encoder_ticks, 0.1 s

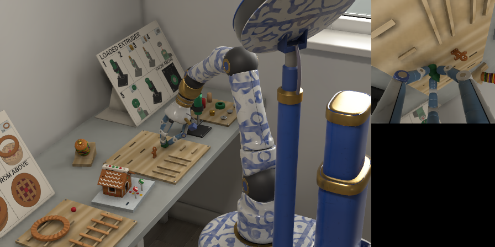R joints 43 20 7 105 28 50 -86, 497 -208 32, 36 23 -90, 77 48 43, 18, tips 0 -16 147, 15 9 147, -15 9 147. Torso joints 307. Base. Camera -475 1357 1085, 44 -76 -48, -88 -48 -4
2538,2275,2126,3238,2370,2612,1067,18,0,-16,147,15,9,147,-15,9,147,307,0,0,2048

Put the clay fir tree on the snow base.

2538,2274,2126,3238,2370,2612,1067,1,0,-10,143,6,4,142,-6,3,142,307,0,0,2048
